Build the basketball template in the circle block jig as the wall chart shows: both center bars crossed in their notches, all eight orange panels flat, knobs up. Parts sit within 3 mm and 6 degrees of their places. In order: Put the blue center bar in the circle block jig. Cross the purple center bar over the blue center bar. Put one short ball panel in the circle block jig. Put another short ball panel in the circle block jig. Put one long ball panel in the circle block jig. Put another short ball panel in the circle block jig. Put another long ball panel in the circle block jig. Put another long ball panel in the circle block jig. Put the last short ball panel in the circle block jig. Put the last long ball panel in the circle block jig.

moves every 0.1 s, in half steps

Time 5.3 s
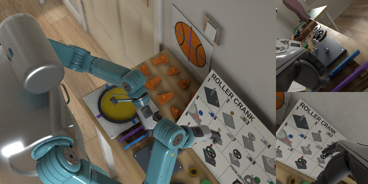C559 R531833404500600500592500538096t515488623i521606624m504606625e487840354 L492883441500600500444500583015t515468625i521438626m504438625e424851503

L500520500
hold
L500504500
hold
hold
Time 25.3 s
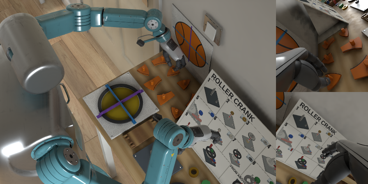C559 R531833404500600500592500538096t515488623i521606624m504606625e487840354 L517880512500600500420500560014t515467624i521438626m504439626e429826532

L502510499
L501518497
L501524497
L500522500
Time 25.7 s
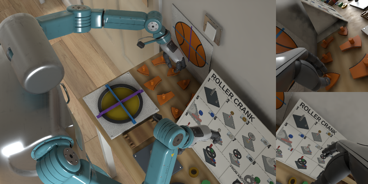C559 R531833404500600500592500538096t515488623i521606624m504606625e487840354 L518883511500600500420500560014t515467624i521438626m504439626e429827530

L498514501
hold
L500500500
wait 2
Lt500496501i500506500m500505500
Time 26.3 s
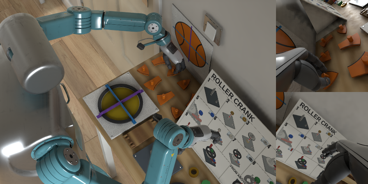C559 R531833404500600500592500538096t515488623i521606624m504606625e487840354 L517885512500600500420500559014t515467624i521438626m504439626e429828530

hold
Lt501495500i500507500m500506500
Lt501497499i500507499
Lt501495499i500503499m500502499
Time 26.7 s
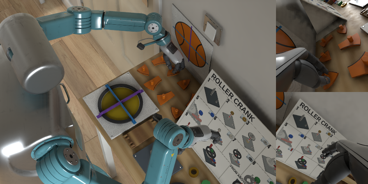C559 R531833404500600500592500538096t515488623i521606624m504606625e487840354 L517885512500600500420500560006t515465625i522445626m504444626e429828530

Lt500494498
L500494500
L500484500
L497470499i499503499
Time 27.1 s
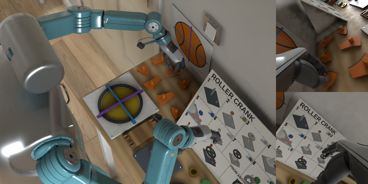C559 R531833404500600500592500538096t515488623i521606624m504606625e487840354 L517883511500600500420500560006t515464625i522444626m504443626e429828530

L494460499
L480460491e481484526
L458472480
L430484467500502500500
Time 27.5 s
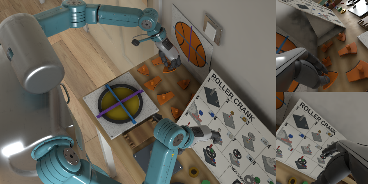C559 R531833404500600500592500538096t515488623i521606624m504606625e487840354 L511876509500600501420500560006t515464625i521443626m504443626e424825536

L408494457498504501500
L391500450498504501500
L377502444498504501500
L370500439498504501500
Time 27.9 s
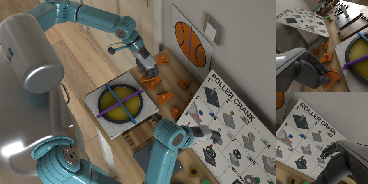C559 R531833404500600500592500538096t515488623i521606624m504606625e487840354 L488875498501600500421500562006t515464625i521443626m504443626e407827543

L367500439499504503500
L372500440499504503500
L382502443498504501500
L399504451498504501500
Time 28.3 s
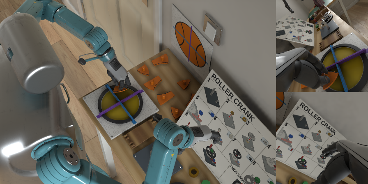C559 R531833404500600500592500538096t515488623i521606624m504606625e487840354 L462875486500600500423500564006t515464625i521443626m504443626e389825547

L418506463
L443510475
L469518485500502500500
L488522493
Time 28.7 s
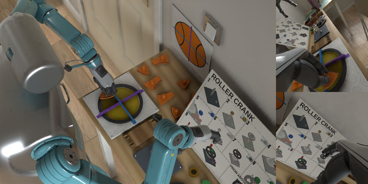C559 R531833404500600500592500538096t515488623i521606624m504606625e487840354 L451878481500600500424500565006t515464625i521443626m504443626e382824547

L497518499
L500512500
hold
hold
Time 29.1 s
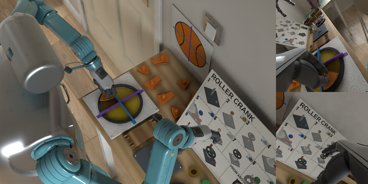C559 R531833404500600500592500538096t515488623i521606624m504606625e487840354 L451880481500600500424500565006t515464625i521443626m504443626e381825547

hold
L504502502498500497500
L507506503495502492500
L504510502
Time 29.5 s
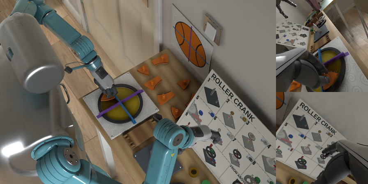C559 R531833404500600500592500538096t515488623i521606624m504606625e487840354 L452881481504600498424504565006t515464625i521443626m504443626e380824547

L501512502
L501512502
L499508503
L498504504
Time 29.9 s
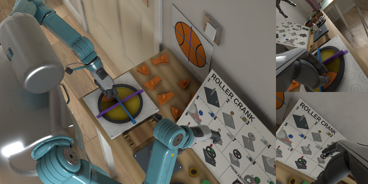C559 R531833404500600500592500538096t515488623i521606624m504606625e487840354 L452883482504600498424504565006t515464625i521443626m504443626e380825547

hold
hold
hold
Lt500498499i500502499m500501499
L500498500t500501500i500501500m500501500
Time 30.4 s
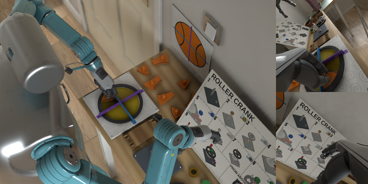C559 R531833404500600500592500538096t515488623i521606624m504606625e487840354 L452883482504600498424504565006t515464624i521443626m504443626e379824547

Li500499500m500499500
L500496500t500501500i500498500m500498500
L500492500t500502500i500497500m500497500
L500486500t500503500i500497500m500497500
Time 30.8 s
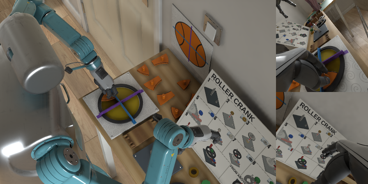C559 R531833404500600500592500538096t515488623i521606624m504606625e487840354 L452882482504600498424504565010t515466625i521441626m504441626e379824547

L504480499500498500500t500503500i500495500m500496500
L512476497500492500500i500497500m500498500
L532478491500482500500t501500500e528518491
L557484482500470500500i500501500
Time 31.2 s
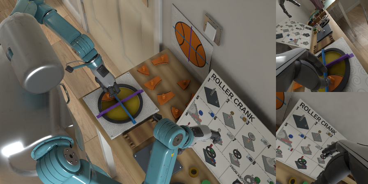C559 R531833404500600500592500538096t515488623i521606624m504606625e487840354 L455878481504600498420504560016t515468625i521437626m504438626e382825547

L585494476501454502500
L605498470501444502500
L621500466501434502500
L631500462501428502500
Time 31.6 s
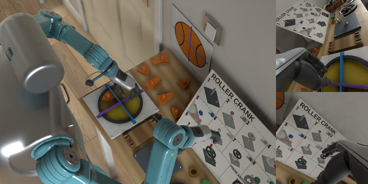C559 R531833404500600500592500538096t515488623i521606624m504606625e487840354 L476877475502600499404502526015t515468625i521439626m504438626e400842533

L635498462501426502500
L633498463501428502500e624526379
L625500464500432500500e614502382
L614500466502438499500e600486389
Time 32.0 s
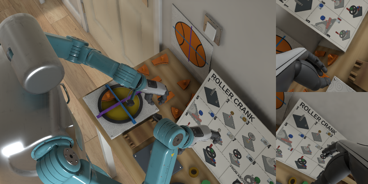C559 R531833404500600500592500538096t515488623i521606624m504606625e487840354 L503877468500600500403500475015t515468625i521439626m504438626e425848508

L594502472502448499500e581476404
L572504479500460500500e564468430
L544510488500476500500e539472465
L521514496502488499500e520484490
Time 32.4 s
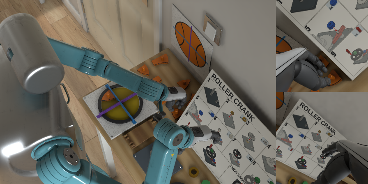C559 R531833404500600500592500538096t515488623i521606624m504606625e487840354 L519878463499600500415499447015t515468625i521439626m504438626e439842493

L507514500
L503512501
hold
hold
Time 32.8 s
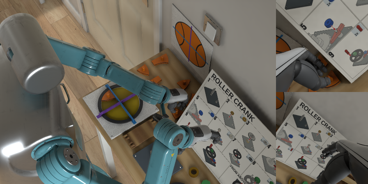C559 R531833404500600500592500538096t515488623i521606624m504606625e487840354 L520880463500600500416500446015t515468625i521439626m504438626e440842493

hold
L498510501
L497520499
L500524500
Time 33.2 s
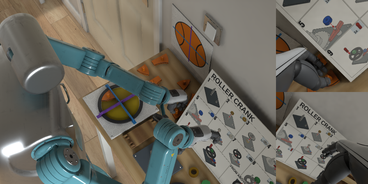C559 R531833404500600500592500538096t515488623i521606624m504606625e487840354 L519882463500600500416500446015t515468625i521439626m504438626e439843493

L500520500
L500514500
hold
hold
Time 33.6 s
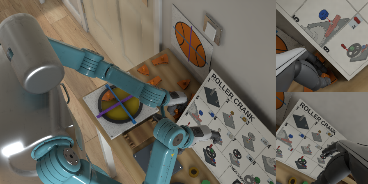C559 R531833404500600500592500538096t515488623i521606624m504606625e487840354 L519885463500600500416500446015t515468625i521439626m504438626e439844492

hold
Lt500495500i500507500m500506500
hold
Lt500495500i500508499m500506499
Lt500499500i500504499m500506500
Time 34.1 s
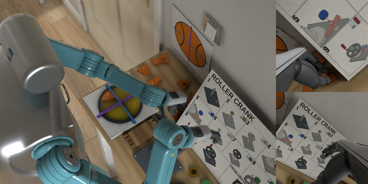C559 R531833404500600500592500538096t515488623i521606624m504606625e487840354 L519885463500600500416500446007t515465625i521444626m504443626e439844492

Lt500497499i500504499m500502499
Lt500494498i500505498
L500492500
L500480500t500495499
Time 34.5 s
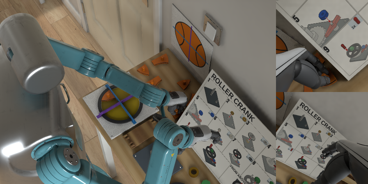C559 R531833404500600500592500538096t515488623i521606624m504606625e487840354 L519885463500600500416500446005t515465625i522446626m504444626e439843492

L500464500i499503499
L496452501500504500500
L487452502500516500500
L473466503500530500500
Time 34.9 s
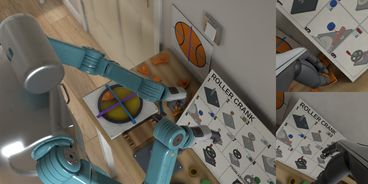C559 R531833404500600500592500538096t515488623i521606624m504606625e487840354 L518876463500600500413500450005t515465625i521445626m503444626e439842495

L456482505500548500500e467506567
L441494508500564500500e453506586
L429498508501578502500
L420502509499588503500
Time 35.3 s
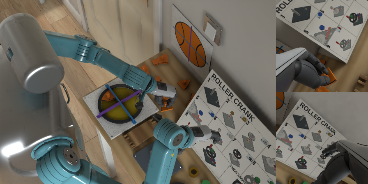C559 R531833404500600500592500538096t515488623i521606624m504606625e487840354 L507873464500600501400501491005t515465625i521445626m503444626e430843511

L416502510499592503500
L416500510498594501500t502495498
L419500508498590501500
L424500509498584501500
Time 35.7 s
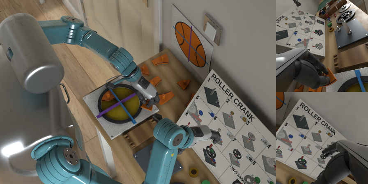C559 R531833404500600500592500538096t515488623i521606624m504606625e487840354 L489873466501600501416500555005t515464624i521445626m503444626e418838529

L433502508499574503500
L448506508499560503500
L464516504498542501500
L481526503498522501500
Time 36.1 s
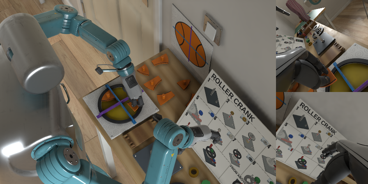C559 R531833404500600500592500538096t515488623i521606624m504606625e487840354 L478875467501600501447500585005t516464624i521445626m503444625e413833536

L493530500499508503500
L497526499
L500518500
hold
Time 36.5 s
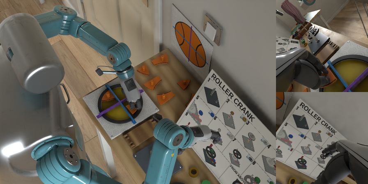C559 R531833404500600500592500538096t515488623i521606624m504606625e487840354 L477880468500600501451499587005t516464624i521445626m503444626e412835535

hold
Lt500496499m501502499
hold
L499500498499502498500
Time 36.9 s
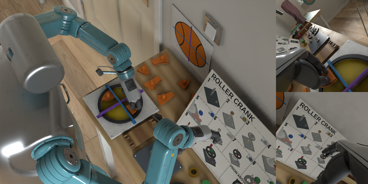C559 R531833404500600500592500538096t515488623i521606624m504606625e487840354 L477880468500600501450499587005t516465624i521445626m504444625e412835535

L494502499494506499500
L490506499490510499500
L493510500492508498500
L496512498497504499500
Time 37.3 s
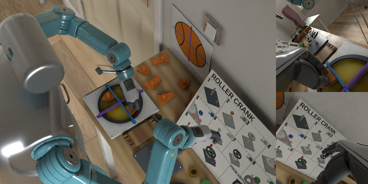C559 R531833404500600500592500538096t515488623i521606624m504606625e487840354 L475881467501600496455504589005t516465624i521445626m504444625e410835536

L499512496
L501508494
L502504496
hold
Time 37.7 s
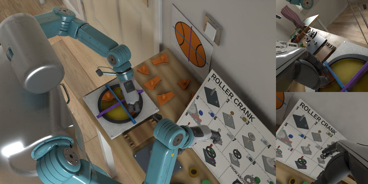C559 R531833404500600500592500538096t515488623i521606624m504606625e487840354 L476883466501600496456504590005t516465624i521445626m504444625e411836535

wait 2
Lt500498500i500501500m500501500
L500498500t500500499i500501500m500501500
Lt500501500i500499500m500499500
L500498500t500502500i500498500m500498500
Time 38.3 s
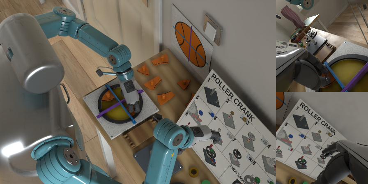C559 R531833404500600500592500538096t515488623i521606624m504606625e487840354 L476883466501600496456504590008t515466624i521445626m504443626e411836535

L500492500t500502500i500497500m500497500
L501484502t500503500i500497500m500497500
L505478504500498500500i500495500m500497500
L514476507500496500500t500501500
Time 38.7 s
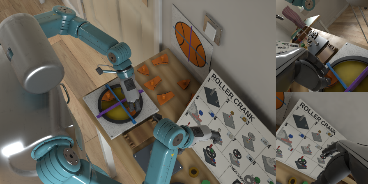C559 R531833404500600500592500538096t515488623i521606624m504606625e487840354 L476879467501600496455504589014t515469624i521440626m504439626e411835536

L540480517503492501500t500499500
L567486530503486501500t500499500
L590492539503480501500i500500499
L602498546503476501500e553484482
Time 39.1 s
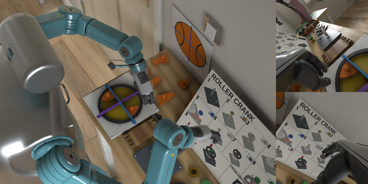C559 R531833404500600500592500538096t515488623i521606624m504606625e487840354 L491877473500600498445502584015t515468624i521439625m504439626e418833534

L595502543506478501500
L582504537506482501500
L554510524503488501500
L525514512502494499500
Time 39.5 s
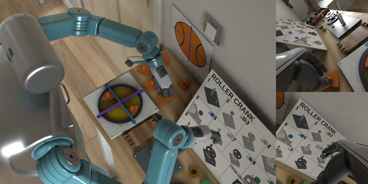C559 R531833404500600500592500538096t515488623i521606624m504606625e487840354 L506878480499600500436500577015t515468624i521439625m504439626e428830530

L508514505
L501510502
L500506500
hold
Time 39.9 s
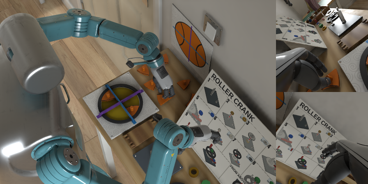C559 R531833404500600500592500538096t515488623i521606624m504606625e487840354 L506880480500600500436500577015t515468624i521439625m504439626e428831529

hold
hold
L502510499
L502520499
L500524500
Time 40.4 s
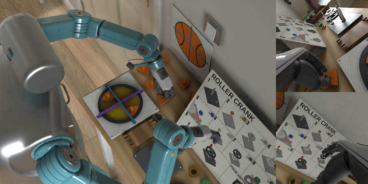C559 R531833404500600500592500538096t515488623i521606624m504606625e487840354 L507883480500600500436500577015t515468624i521439625m504439626e428832528

L500522500
L500514500
hold
hold
Lt500497500i500502500m500504499
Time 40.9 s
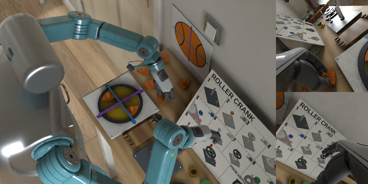C559 R531833404500600500592500538096t515488623i521606624m504606625e487840354 L507885480500600500436500577015t515468624i521439625m504439626e427833527

Lt500495500i500504500m500506499
Lt500495500m500506500
Lt500495500i500504500m500505500
Lt500500499i500504500m500499500
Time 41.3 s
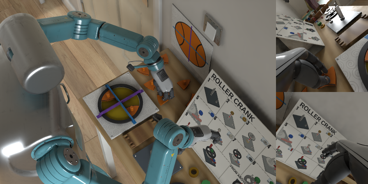C559 R531833404500600500592500538096t515488623i521606624m504606625e487840354 L507885480500600500436500577007t515465625i521443625m504444626e427833527

Lt500500499i500505500
Lt500495499i500501500m500503499
Lt500493499i499500499
L500498500
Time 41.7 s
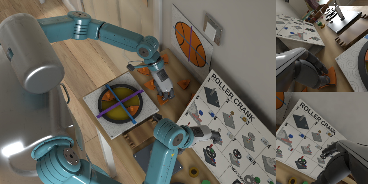C559 R531833404500600500592500538096t515488623i521606624m504606625e487840354 L507885480500600500436500577006t515464625i521443625m504444626e427833527

L500486500t500495499
L499472498i500502499
L494458499
L487452499
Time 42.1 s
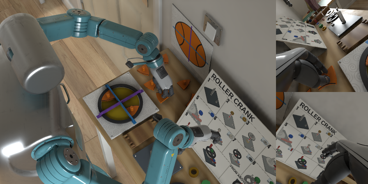C559 R531833404500600500592500538096t515488623i521606624m504606625e487840354 L506878480500600500436500577006t515464625i521443625m504444626e427831529

L465458497
L438472493500502500500
L409488488498504501500
L389498487498504501500
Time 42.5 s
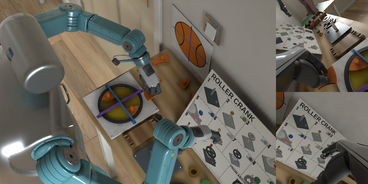C559 R531833404500600500592500538096t515488623i521606624m504606625e487840354 L491873478500600500437500578006t515464625i521443625m504444626e419830535

L375500484501504502500
L368500484501506502500
L369502483
L379502483498504501500
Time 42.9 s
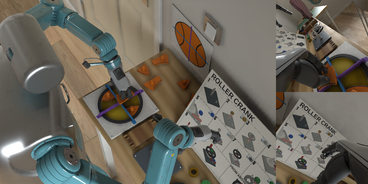C559 R531833404500600500592500538096t515488623i521606624m504606625e487840354 L464873475501600501439500579006t515464625i521443625m504444626e401829543

L399506487499504503500
L420512490499504503500
L451520494
L476528496
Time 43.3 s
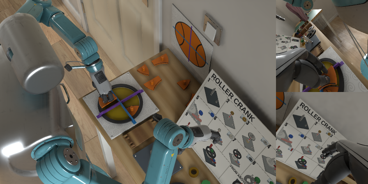C559 R531833404500600500592500538096t515488623i521606624m504606625e487840354 L450876473500600501441500581006t515464625i521443625m504444626e388827546

L492528498
L499522498
L502512499
L500504500
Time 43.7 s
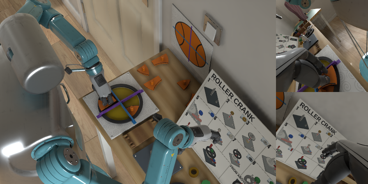C559 R531833404500600500592500538096t515488623i521606624m504606625e487840354 L449880473500600500441499581006t515464625i521443625m504444626e387828545

hold
hold
hold
L500498500506510494500
L499498498510518489500e508492505
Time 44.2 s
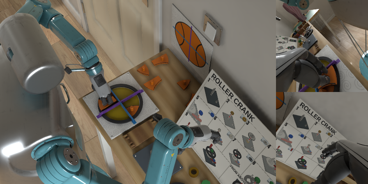C559 R531833404500600500592500538096t515488623i521606624m504606625e487840354 L449880473502600503445499583006t515464625i521443625m504444626e387828545

L504500495506514491500
L511504495
L511506495
L508504497
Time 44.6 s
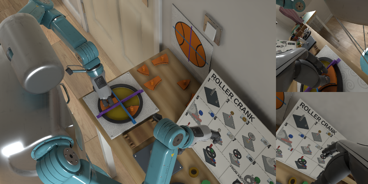C559 R531833404500600500592500538096t515488623i521606624m504606625e487840354 L451881472505600504448499585006t515464625i521443625m504444626e389829545

L504506499
L500508500
L498510501
L498508501
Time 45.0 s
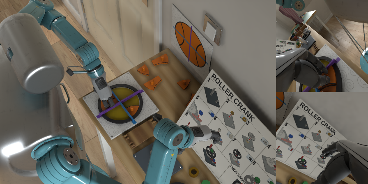C559 R531833404500600500592500538096t515488623i521606624m504606625e487840354 L451883473505600504448499585006t515464625i521443625m504444626e389829545

L500506500
hold
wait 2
Lt499498499i500501500m500502499
L500498500t501500500i500501500m500501500
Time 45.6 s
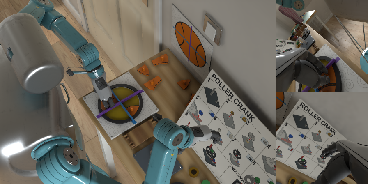C559 R531833404500600500592500538096t515488623i521606624m504606625e487840354 L451883472505600504448499585006t515464625i521443625m504444626e389829544

Lt500501500i500499500m500499500
L500496500t500502500i500498500m500498500
L500492500t500502500i500497500m500497500
L500486500t500503500i500497500m500497500
